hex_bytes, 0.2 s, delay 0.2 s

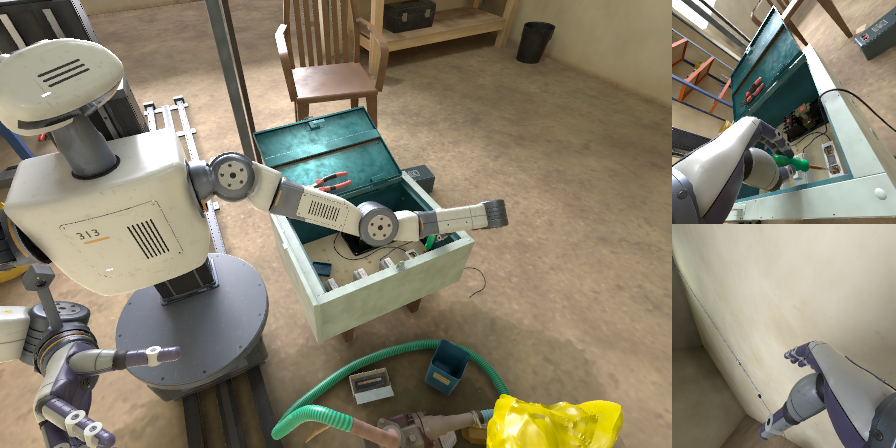R -216 382 127, 100 -1 -6, -6 -41 -91, 96, tips 15 -12 123, 21 106 124, 4 106 125, -13 107 122, -28 104 102. L 287 806 731, -25 97 -1, 62 16 -77, 9, tips 15 -33 124, 23 -55 124, 6 -60 126, -10 -43 56, -22 -41 51. Base. Camera 1200, -2 71 70, 100 2 0

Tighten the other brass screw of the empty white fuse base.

800800800800800800000800800800800800800800800800800800800800800800800800800800800800FFF800800800800800800800800800800800800800800800800800800
